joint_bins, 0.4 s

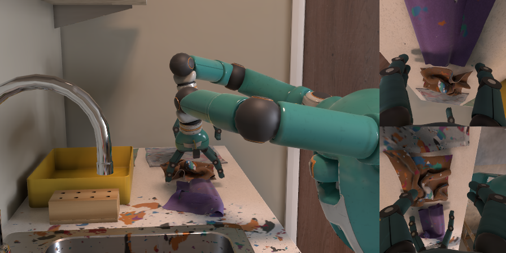R joints 121 76 -74 99 118 -107 -126, 457 -242 106, -22 0 -98, -98 0 22, 99, tips 0 -59 145, 12 58 147, -12 57 146. L joints 124 36 -79 83 -67 73 71, 487 -102 37, -10 -34 -94, 99 -4 -9, 126, tips 0 75 145, 12 -74 147, -12 -74 147. Torso joints 392. Base. Camera 637 1159 412, -11 -98 -18, -99 11 -1

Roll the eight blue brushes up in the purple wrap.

128 128 128 128 128 128 128 201 128 128 128 128 128 128 128 128 128 137 140 130 138 137 149 132 254 128 128 128 128 128 128 128 128 128 128 128 128 128
